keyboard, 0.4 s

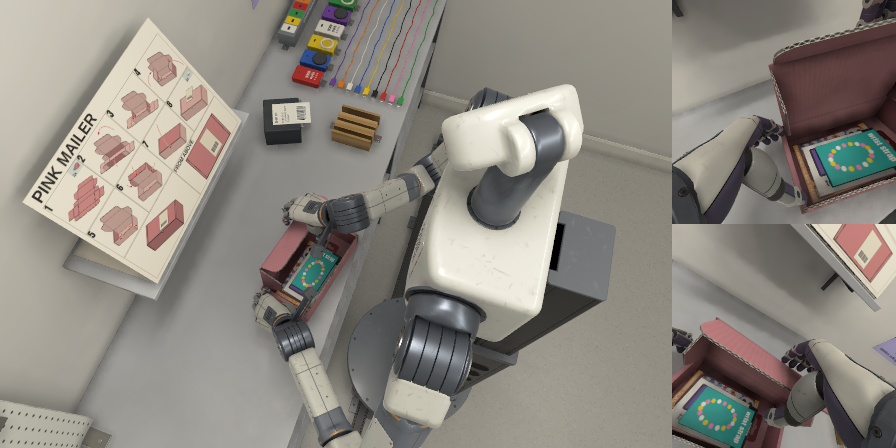R -65 1156 519, -6 100 3, -85 -7 52, 75, tips 15 2 124, 21 91 126, 4 92 125, -13 92 122, -27 93 108. L -117 1280 370, 23 90 38, 89 -3 -46, 89, tips 15 6 124, 21 -98 126, 4 -98 126, -13 -98 122, -28 -98 106. Base. Camera 2122, 1 91 42, 100 -1 0

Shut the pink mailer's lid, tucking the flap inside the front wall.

R> a13 r1 s1 q5 x1 L> a2 s4 q5 x15 thumb 0 -1 0
